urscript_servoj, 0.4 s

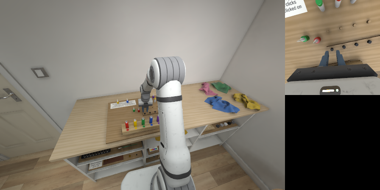R joints 0 27 111 0 42 5, 553 -3 72, 0 0 -100, -10 -100 0, 24. Torso joints 494. Base. Camera 8 133 679, 77 -16 -62, -20 -98 0
servoj([0.0040, 0.4697, 1.9342, -0.0051, 0.7344, 0.0952])
rq_move(199)
set_torso([0.494])
set_base([0.000, 0.000, 0.0000])

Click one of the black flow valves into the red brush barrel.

servoj([0.0039, 0.4739, 1.9315, -0.0039, 0.7316, 0.0937])
set_base([0.000, 0.000, 0.0004])
